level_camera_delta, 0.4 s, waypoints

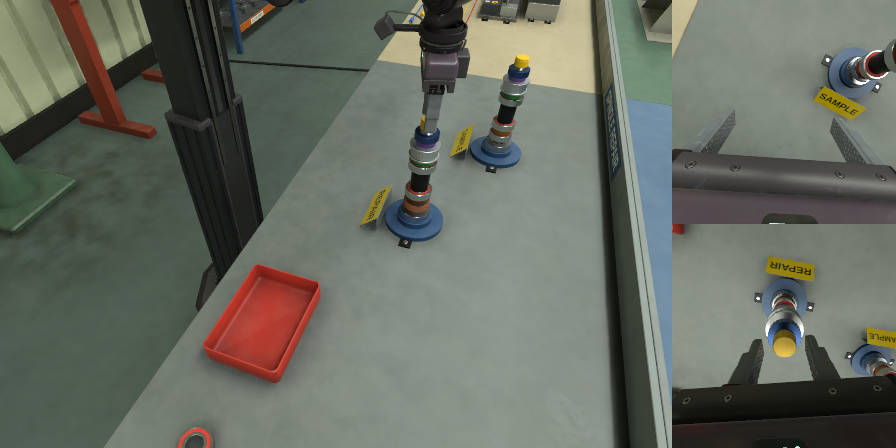R 154 405 658, 0 100 0, 11 0 99, 47. L 274 456 1054, 34 94 1, 2 0 -100, 110. Base. Camera 1477, -1 71 70, 100 1 0

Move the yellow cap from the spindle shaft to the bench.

R500510500500500500453 L500500500 B500500500
